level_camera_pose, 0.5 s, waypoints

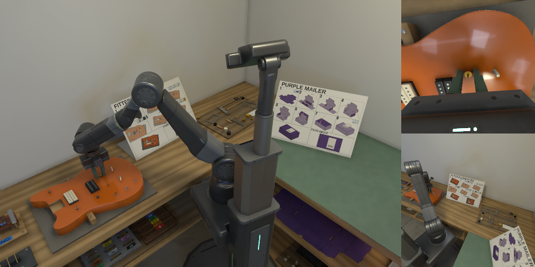R -488 943 1014, 0 100 0, 79 0 62, 23. Base. Camera 1869, -2 59 81, 100 4 0
R378736504500600500579500562023 B500500500

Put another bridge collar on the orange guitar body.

R379724505500600500579500561023
